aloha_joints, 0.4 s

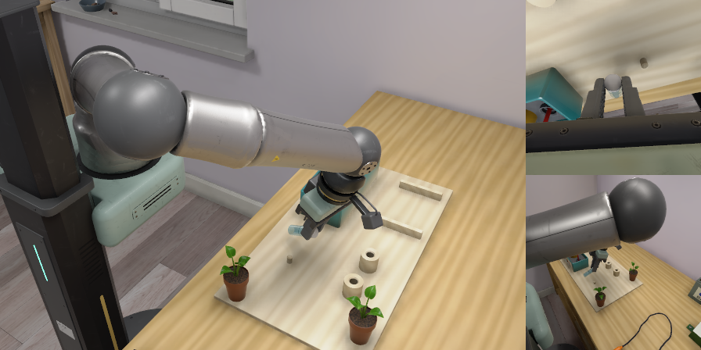R joints 130 70 68 116 -59 66 -104, 141 -376 72, 8 31 -95, -97 26 1, 20. Torso joints 534. Camera -506 -671 722, 68 43 -60, 53 -85 0
[2.269, 1.216, 1.195, 2.026, -1.029, 1.155, -1.823, 0.18, 0.534]

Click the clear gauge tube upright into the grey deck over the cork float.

[2.084, 0.887, 1.125, 2.341, -1.549, 0.947, -1.015, 0.14, 0.532]
